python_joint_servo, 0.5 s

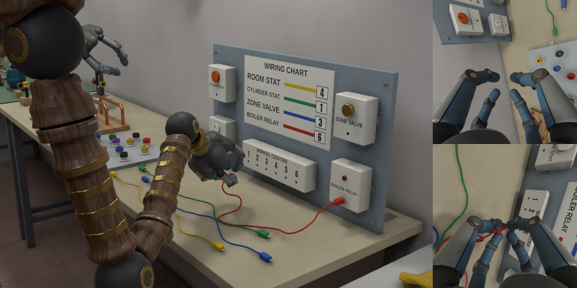R joints 63 13 -97 125 0 -75 63, 641 18 107, 71 29 -64, 69 -48 54, 19, tips 0 -21 179, 18 0 176, 0 18 176, -22 1 178. L joints 107 59 -69 126 80 -75 37, 563 553 349, 72 -23 -65, -65 -53 -54, 38, tips 0 29 179, 29 0 179, 0 -28 179, -29 0 179. Torso joints 409. Base. Camera -176 -1100 632, 54 78 -30, 82 -57 -1
right.servo_j([1.107, 0.229, -1.698, 2.189, -0.004, -1.307, 1.096])
right.gripper.move(0.019)
right.move_thumb(0.000, -0.021, 0.179)
right.move_index(0.018, 0.000, 0.176)
right.move_middle(0.000, 0.018, 0.176)
right.move_ring(-0.022, 0.001, 0.178)
left.servo_j([1.863, 1.026, -1.204, 2.201, 1.404, -1.305, 0.645])
left.gripper.move(0.038)
left.move_thumb(0.000, 0.029, 0.179)
left.move_index(0.029, 0.000, 0.179)
left.move_middle(0.000, -0.028, 0.179)
left.move_ring(-0.029, 0.000, 0.179)
torso.move(0.409)
base.move(0.000, 0.000, 0.000)

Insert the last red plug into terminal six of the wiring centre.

right.servo_j([1.112, 0.131, -1.613, 2.160, -0.255, -1.369, 1.245])
right.gripper.move(0.017)
right.move_thumb(0.000, -0.018, 0.178)
right.move_ring(-0.019, -0.002, 0.177)
left.servo_j([1.863, 1.025, -1.205, 2.201, 1.402, -1.305, 0.644])
left.move_thumb(0.000, 0.029, 0.178)
left.move_ring(-0.029, 0.000, 0.178)
